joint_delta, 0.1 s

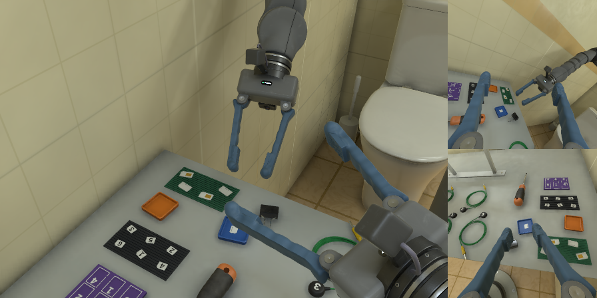R joints 101 4 -130 97 -6 -5 -72, 476 204 96, 11 77 -63, 99 -13 1, 40. L joints -31 46 43 115 150 -69 152, 417 398 258, 66 -75 -7, -69 -64 36, 124. Camera 423 743 568, 14 -77 -63, -99 -17 -1

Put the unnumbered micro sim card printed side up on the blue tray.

R503504500504498504499500
